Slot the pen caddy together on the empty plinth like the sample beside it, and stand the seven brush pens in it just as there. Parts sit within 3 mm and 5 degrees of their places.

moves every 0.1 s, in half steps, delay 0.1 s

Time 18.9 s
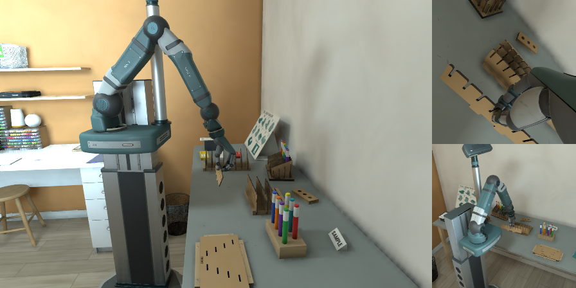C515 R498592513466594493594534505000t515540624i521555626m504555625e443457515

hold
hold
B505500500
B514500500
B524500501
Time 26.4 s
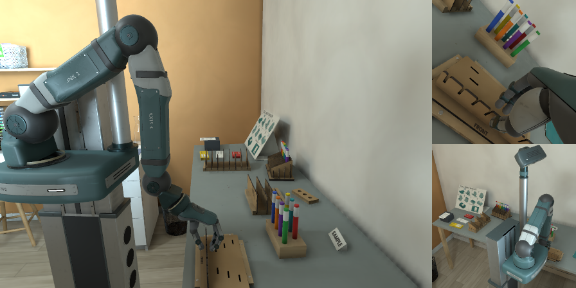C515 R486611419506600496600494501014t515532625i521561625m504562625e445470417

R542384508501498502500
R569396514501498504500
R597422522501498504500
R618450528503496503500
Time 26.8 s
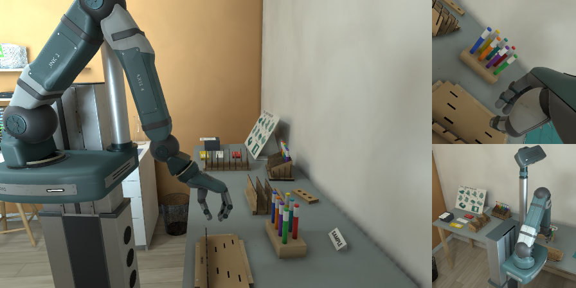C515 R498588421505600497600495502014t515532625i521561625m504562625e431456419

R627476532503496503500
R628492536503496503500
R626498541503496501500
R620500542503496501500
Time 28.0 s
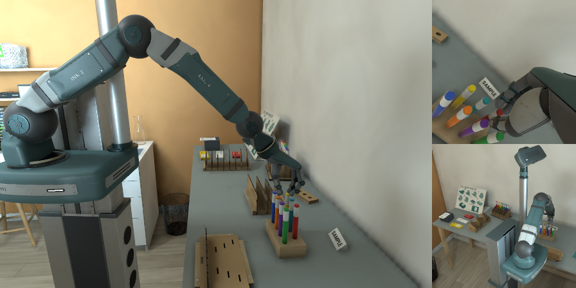C515 R546583436500600500600500507014t515532625i521561625m504562625e449475425

hold
B497500501
B488500501
B476500502
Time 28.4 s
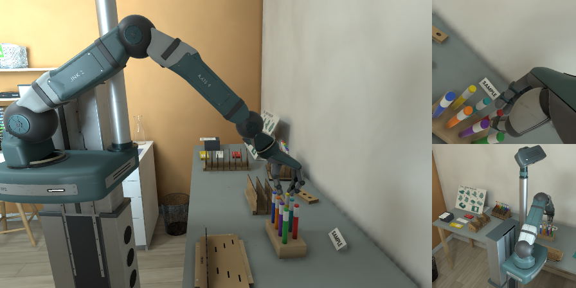C515 R546583438500600500600500508014t515532625i521561625m504562625e449475427

B464500503
B454500504
B446500504
B440500505
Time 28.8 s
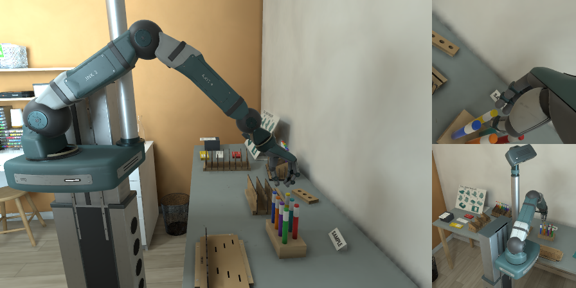C515 R548583459500600500600500509014t515532625i521561625m504562625e451475447

B437500505
B437500506
B440500506
B444500505
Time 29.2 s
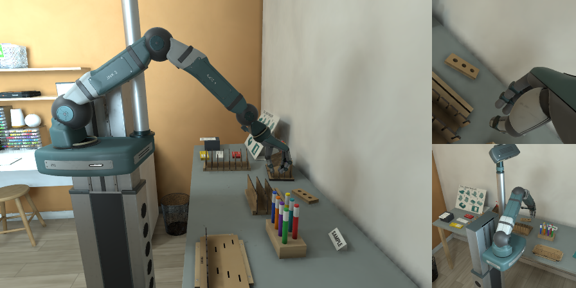C515 R550583490500600500599500510014t515532625i521561625m504562625e453475476

R499500498 B451500504
B461500504
B473500503
B485500501
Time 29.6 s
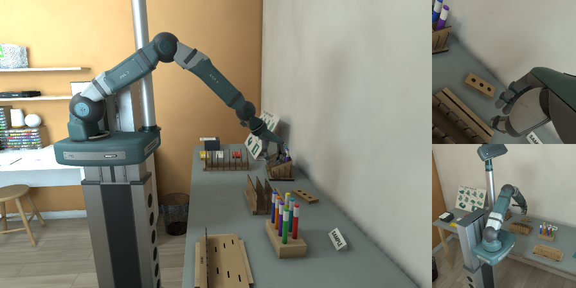C515 R551583509500600500599500511014t515532625i521561625m504562625e455475494

hold
hold
hold
hold
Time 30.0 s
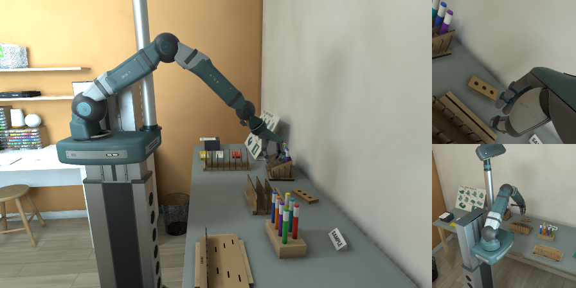C515 R551583510500600500599500511014t515532625i521561625m504562625e455475495

hold
R500522500
R500548500
R501574502
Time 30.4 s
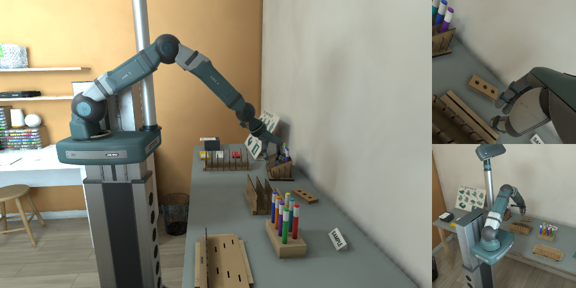C515 R551588510500600500599500511014t515532625i521561625m504562625e457478495

R501590504
R501594502
R501588502
R501572502
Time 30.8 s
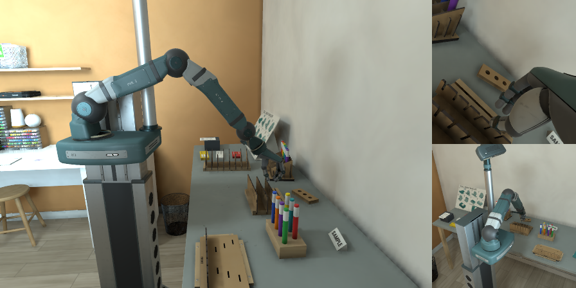C515 R551608510500600500599500511014t515532625i521561625m504562625e463491496

R500550500t500506500i500495500m501495500
R498524501
R498508501t500506500i500495500m500495500
Rt500506500i500494500m500495500
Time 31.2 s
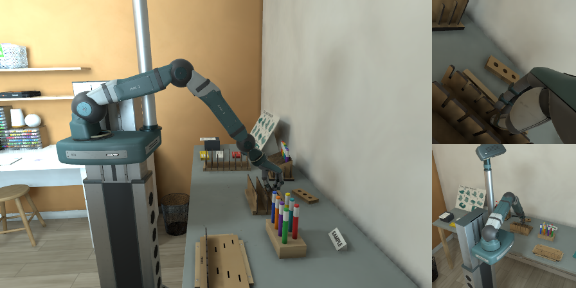C515 R552615511500600500599500511004t515537625i521557626m504557625e465496497

Rt500506500i500495500m500495500
R500500500t500501499i500499499m500495500
Rt501505498i499497498m500500499
Rt501510497i499494498m500499499
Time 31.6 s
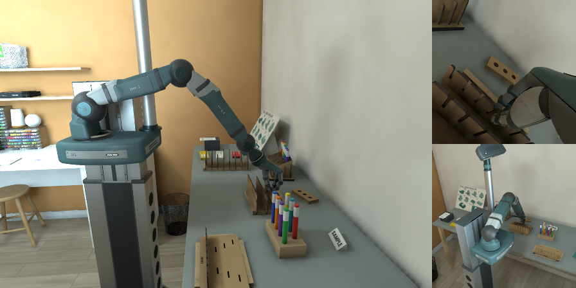C515 R552615511500600500599500511001t515538625i521555625m504554626e465497497

Rt501513496i499493498
R500494500i499492498m500497499
R500468500m500497498
R497436499
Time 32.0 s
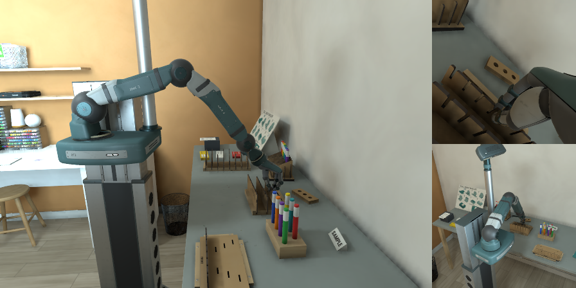C515 R552613511500600500599500511000t515540625i521555626m504555625e464494497

R484406495499500503500i500492497
R463392488499500509500
R428412476498502515500
R397444465499504523500
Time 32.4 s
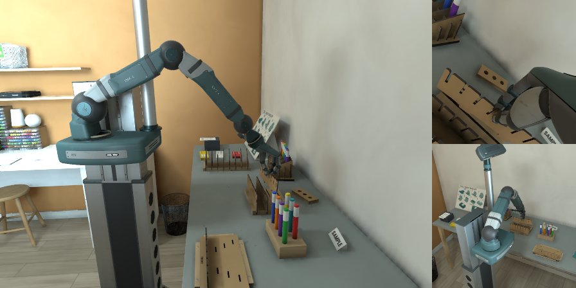C515 R543593508495600499599505511000t515540625i521554626m504555625e455476495

R377474463498504528500
R374492464498504528500
R376500465498504528500
R384502469498504526500
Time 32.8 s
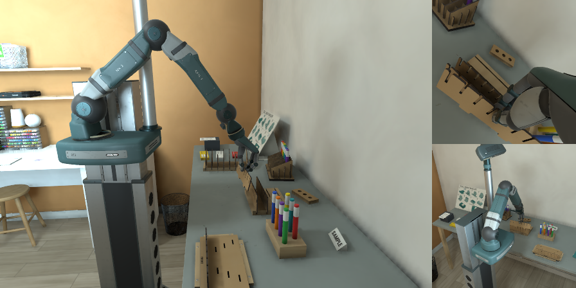C515 R516589500476597498597524507000t515540625i521554626m504555625e445463491

R412502479498504520500
R441502487500502515500
R470502492
R491500497499500504500
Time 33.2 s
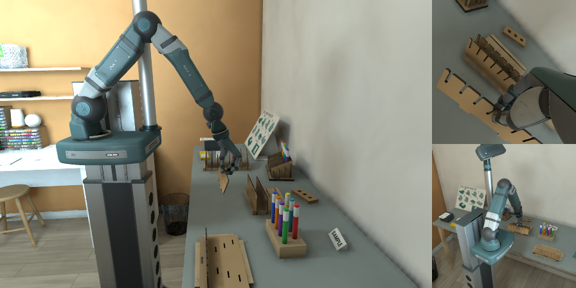C515 R501589497466594498594534505000t515540625i521554626m504555625e440459490

hold
R500500500
hold
B506500501
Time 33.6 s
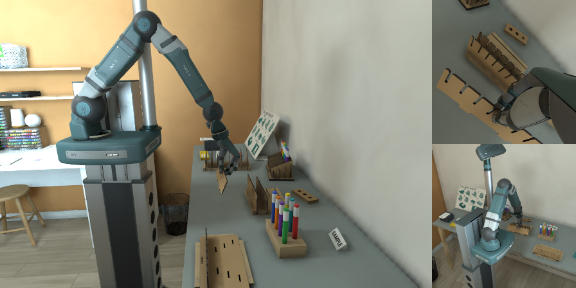C515 R501589497465594498594535505000t515540625i521554626m504555625e440459490

B516500501
B528500500
B538500499
B546500499
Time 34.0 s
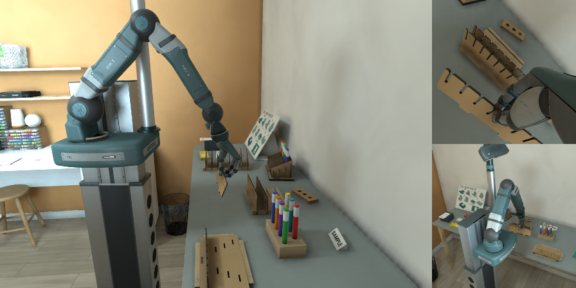C515 R501589486465594498594535505000t515540625i521554626m504555625e440459479

B553500500
B560500500
B564500500
B565500500
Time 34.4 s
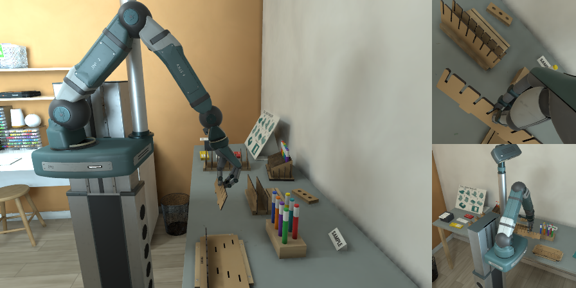C515 R499589460465594498594535505000t515540625i521554626m504555625e438459454

B565500500
B563500500
B559500500
B552500500
